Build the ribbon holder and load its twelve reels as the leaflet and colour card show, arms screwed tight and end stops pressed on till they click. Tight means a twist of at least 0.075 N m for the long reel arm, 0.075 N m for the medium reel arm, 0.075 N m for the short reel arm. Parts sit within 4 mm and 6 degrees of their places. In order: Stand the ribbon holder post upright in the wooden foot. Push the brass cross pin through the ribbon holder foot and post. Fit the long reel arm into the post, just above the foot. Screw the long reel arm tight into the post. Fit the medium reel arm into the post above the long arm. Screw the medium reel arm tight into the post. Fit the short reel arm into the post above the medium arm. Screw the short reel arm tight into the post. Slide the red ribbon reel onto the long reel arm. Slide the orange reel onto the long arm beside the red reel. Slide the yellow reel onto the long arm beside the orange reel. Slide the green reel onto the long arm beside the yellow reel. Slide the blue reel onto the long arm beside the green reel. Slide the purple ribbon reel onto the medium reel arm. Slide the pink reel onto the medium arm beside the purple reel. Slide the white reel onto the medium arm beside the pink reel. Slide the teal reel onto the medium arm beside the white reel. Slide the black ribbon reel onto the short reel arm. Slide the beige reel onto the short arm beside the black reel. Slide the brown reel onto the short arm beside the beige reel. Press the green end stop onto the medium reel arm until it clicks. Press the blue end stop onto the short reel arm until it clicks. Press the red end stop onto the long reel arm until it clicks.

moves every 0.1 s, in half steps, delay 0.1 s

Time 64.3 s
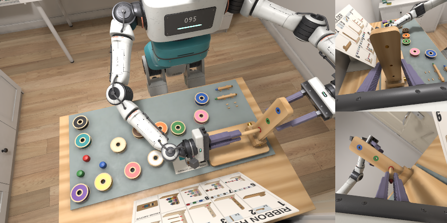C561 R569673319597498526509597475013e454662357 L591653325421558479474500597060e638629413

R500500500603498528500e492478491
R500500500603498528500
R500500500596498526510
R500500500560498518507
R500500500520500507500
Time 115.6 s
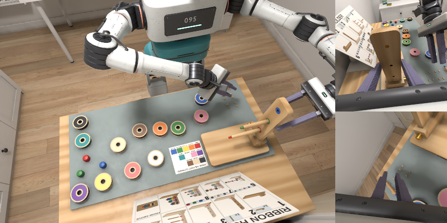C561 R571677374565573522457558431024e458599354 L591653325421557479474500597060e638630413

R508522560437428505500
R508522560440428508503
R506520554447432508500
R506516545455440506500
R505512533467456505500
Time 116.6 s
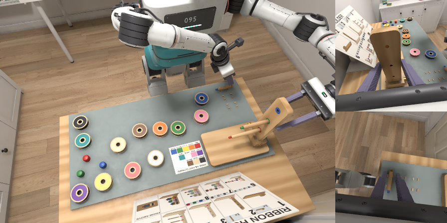C561 R573684391544589511526500403027e480590362 L591653325421557479474500597060e638630413

hold
hold
R499514498
R499530498
R500544500e521508504
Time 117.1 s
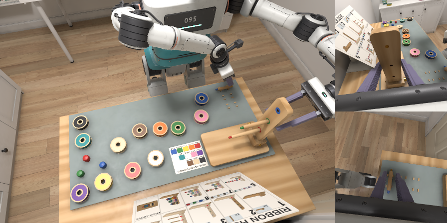C561 R573687391544589512526500403027e481592361 L591653325421557479474500597060e638630413

R500548500
R499538498
R500524500
R500514500
R500508500500500500473
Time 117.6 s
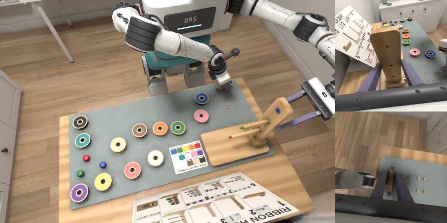C561 R573696391544589512526500403027e485594362 L591653325421557479474500597060e638630413

hold
R500502500
hold
hold
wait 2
R499480498
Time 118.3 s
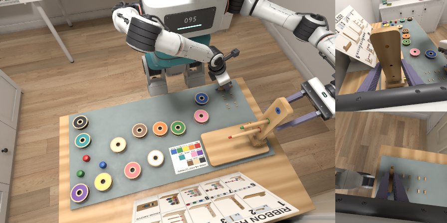C561 R573697391544589512526500403013e485594362 L591653325421557479474500597060e638630413

R501458491496500500500
R500438463488500497500
R501428436480500493500
R501424415473500492500
R500424404467502490500
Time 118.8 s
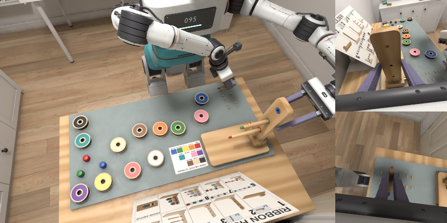C561 R573680379548588499526485404013e476586363 L591653325421557479474500597060e638630413

R501424402466502491500e465454524
R501426400466500491500e469458524
R502424399466500491500
R501424400467502490500
R501424402466502491500
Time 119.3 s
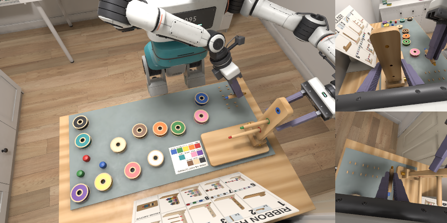C561 R573662354555580475523457413013e467576369 L591653325421557479474500597060e638629413

R501422402465500489500
R501422402465500489500e480482515
R500424404467502490500e484486513
R504432418472502490500e492492508
R509444435475500493500
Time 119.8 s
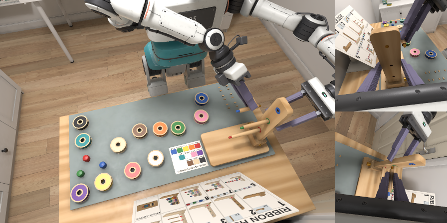C561 R573641328561563452517430430013e462573371 L591653325421557479474500597060e638630413

R520466465485500496500
R527486493
R520496500497500499500
hold
hold
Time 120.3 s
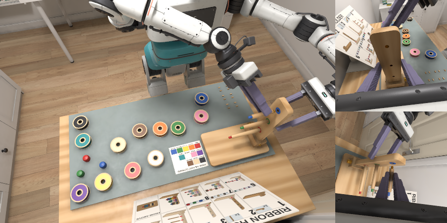C561 R578634321563557446515424437013e465573372 L591653325420557479474500597060e638629413

hold
R501500502
R505500502
R508502503
R511502504
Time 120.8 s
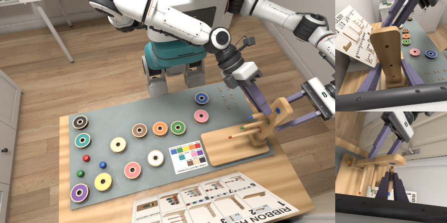C561 R578634322563557446515424437013e466573372 L591653325421557479474500597060e638629413

R511500504
R510500502
R510500502
R512500503
R510500502
